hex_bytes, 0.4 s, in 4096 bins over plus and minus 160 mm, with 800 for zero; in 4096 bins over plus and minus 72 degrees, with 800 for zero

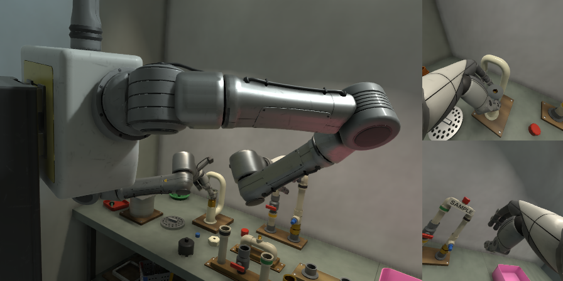R 285 342 952, 53 77 36, 64 -64 43, 37, tips 14 24 134, 26 77 136, 7 77 135, -11 44 71. L 50 492 1185, 60 79 13, 20 0 -98, 21, tips 14 -24 134, 17 -73 135, 7 -48 67, -12 -47 60. Base. Camera 633, 2 23 97, 100 -9 0

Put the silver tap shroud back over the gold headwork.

800800800800800800A508008008008008008008008008008008008007B3805862800800800F19800800800800800800800800800800800800800800800
